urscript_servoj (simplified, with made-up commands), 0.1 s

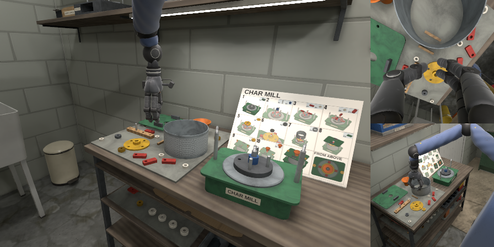R joints 106 18 -116 92 -68 14 -55, 811 -24 146, 0 0 -100, -78 -62 0, 20, tips 0 -22 176, 15 21 178, -15 20 178. Torso joints 734. Base. Camera 351 -758 433, 61 71 -35, 76 -65 1
servoj([1.8452, 0.3061, -2.0319, 1.6083, -1.1862, 0.2385, -0.9531])
rq_move(222)
set_thumb([0.000, -0.022, 0.176])
set_index([0.015, 0.021, 0.178])
set_middle([-0.015, 0.020, 0.178])
set_torso([0.734])
set_base([0.000, 0.000, 0.0000])

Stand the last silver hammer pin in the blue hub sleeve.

servoj([1.8071, 0.2112, -2.0087, 1.5476, -1.1936, 0.2322, -0.9029])
set_index([0.015, 0.020, 0.178])
set_middle([-0.015, 0.021, 0.178])
set_base([0.000, 0.000, 0.0002])
